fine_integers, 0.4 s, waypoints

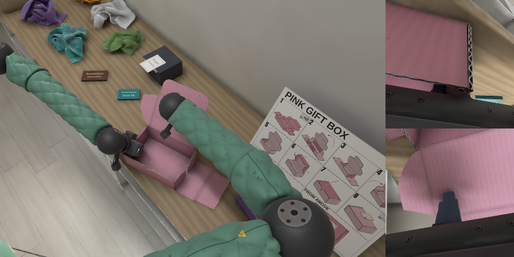R 815 -92 165, 49 7 -87, -15 99 0, 0. L 669 60 23, 51 8 -86, -15 99 0, 11. Base. Camera 310 -502 1037, 45 36 -82, 63 -78 0
81468,-9212,16484,-2004,26123,500,0,66933,6033,2346,-1923,25920,583,1073,0,0,0

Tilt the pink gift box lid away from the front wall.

80422,-10529,14783,-2038,26194,437,0,67029,6130,1440,-1893,25700,613,823,9,1,-2
